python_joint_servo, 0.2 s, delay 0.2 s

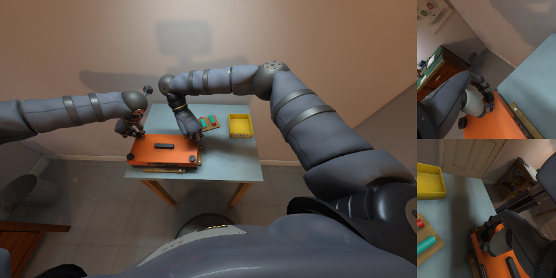R joints 89 8 -104 72 114 -103 -142, 479 -43 83, 7 3 -100, -90 -43 -7, 21, tips 14 28 124, 24 66 127, 6 63 123, -10 43 56, -22 42 51. L joints 94 32 -108 100 66 -95 133, 546 191 84, -3 -7 -100, -45 -89 8, 22, tips 15 -27 125, 24 -64 126, 6 -63 125, -10 -43 55, -22 -42 51. Torso joints 704. Base. Head -14 55. Camera 120 -17 564, 56 -14 -82, -24 -97 0
right.servo_j([1.559, 0.139, -1.811, 1.252, 1.982, -1.795, -2.480])
right.gripper.move(0.021)
right.move_thumb(0.014, 0.028, 0.124)
right.move_index(0.024, 0.066, 0.127)
right.move_middle(0.006, 0.063, 0.123)
right.move_ring(-0.010, 0.043, 0.056)
right.move_little(-0.022, 0.042, 0.051)
left.servo_j([1.635, 0.562, -1.893, 1.748, 1.149, -1.659, 2.323])
left.gripper.move(0.022)
left.move_thumb(0.015, -0.027, 0.125)
left.move_index(0.024, -0.064, 0.126)
left.move_middle(0.006, -0.063, 0.125)
left.move_ring(-0.010, -0.043, 0.055)
left.move_little(-0.022, -0.042, 0.051)
torso.move(0.704)
base.move(0.000, 0.000, 0.000)
head.move(-0.243, 0.959)

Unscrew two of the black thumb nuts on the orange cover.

right.servo_j([1.540, 0.331, -1.767, 1.344, 2.154, -1.469, -1.795])
right.gripper.move(0.035)
right.move_thumb(0.015, 0.021, 0.124)
right.move_index(0.023, 0.073, 0.126)
right.move_middle(0.007, 0.071, 0.125)
right.move_ring(-0.010, 0.040, 0.062)
right.move_little(-0.021, 0.039, 0.056)
left.servo_j([1.703, 0.775, -1.981, 1.936, 0.944, -1.193, 1.597])
left.gripper.move(0.036)
left.move_thumb(0.015, -0.022, 0.124)
left.move_index(0.024, -0.071, 0.126)
left.move_middle(0.006, -0.072, 0.125)
left.move_ring(-0.010, -0.040, 0.062)
left.move_little(-0.022, -0.040, 0.056)
torso.move(0.702)
